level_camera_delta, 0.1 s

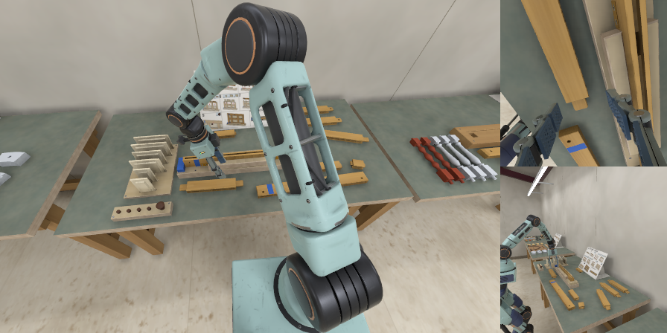R -114 612 467, 28 96 4, -7 -2 100, 66. Base. Camera 727, 0 79 61, 100 0 0

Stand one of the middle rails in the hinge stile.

R482531481500499488500
